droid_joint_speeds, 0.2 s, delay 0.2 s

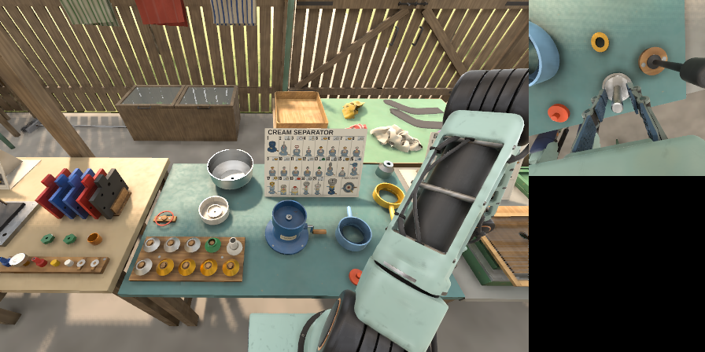R joints 33 49 -26 114 45 28 -90, 282 -352 39, 0 1 -100, -3 -100 -1, 44. Torso joints 421. Base. Camera 0 135 766, 69 0 -73, 0 -100 0

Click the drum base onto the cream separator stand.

[0.02, 0.01, 0.02, 0.00, 0.00, -0.01, -0.01, 0.68, -0.001, 0.000, 0.000, 0.00]
